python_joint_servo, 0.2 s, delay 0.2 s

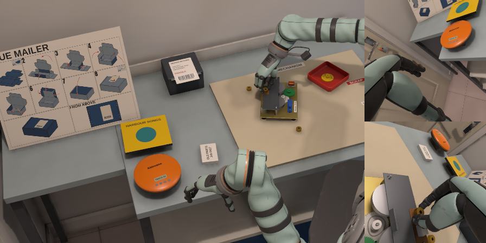R joints 13 65 -17 80 121 -73 -46, 425 -439 69, 1 1 -100, 56 83 1, 4, tips 12 27 104, 13 51 105, 5 37 62. L joints 19 -6 -19 131 43 -146 73, 392 103 193, 0 0 -100, -100 0 0, 81, tips 13 10 103, 18 -89 104, 3 -89 105. Torso joints 329. Base. Camera 84 775 1222, 33 -62 -71, -92 -39 -8
right.servo_j([0.235, 1.139, -0.290, 1.392, 2.118, -1.267, -0.806])
right.gripper.move(0.004)
right.move_thumb(0.012, 0.027, 0.104)
right.move_index(0.013, 0.051, 0.105)
right.move_middle(0.005, 0.037, 0.062)
left.servo_j([0.323, -0.102, -0.330, 2.288, 0.745, -2.551, 1.277])
left.gripper.move(0.081)
left.move_thumb(0.013, 0.010, 0.103)
left.move_index(0.018, -0.089, 0.104)
left.move_middle(0.003, -0.089, 0.105)
torso.move(0.329)
base.move(0.000, 0.000, 0.000)

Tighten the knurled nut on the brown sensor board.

right.servo_j([0.067, 1.240, -0.303, 1.683, 1.531, -0.813, 0.017])
right.gripper.move(0.000)
right.move_thumb(0.014, 0.038, 0.101)
right.move_index(0.015, 0.040, 0.101)
right.move_middle(0.005, 0.037, 0.058)
left.servo_j([0.325, -0.107, -0.329, 2.289, 0.745, -2.557, 1.277])
torso.move(0.328)
